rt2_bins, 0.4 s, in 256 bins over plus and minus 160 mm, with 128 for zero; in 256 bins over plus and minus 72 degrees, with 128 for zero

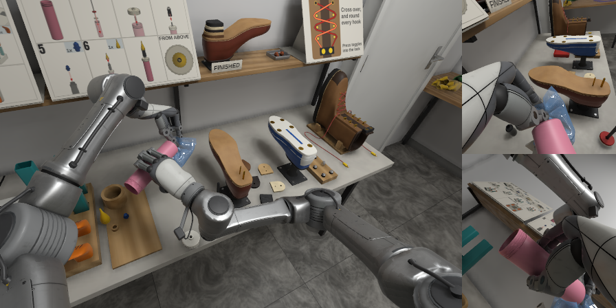R 665 92 231, 84 31 -45, 34 36 87, 36, tips 14 23 134, 25 74 135, 7 76 135, -10 78 132. L 738 -17 244, -34 -23 -91, -56 83 0, 0, tips 17 -40 135, 18 -56 136, 7 -49 67, -11 -47 60. Base. Camera 176 118 713, 64 -37 -67, -44 -89 7

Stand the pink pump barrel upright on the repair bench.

0 125 123 150 143 126 126 255 131 128 129 129 127 129 127 123 127 127 127 127 124 136 139 128 128 128 254 128 128 128 128 127 128 128 128 128 128 128 128 128 128 128
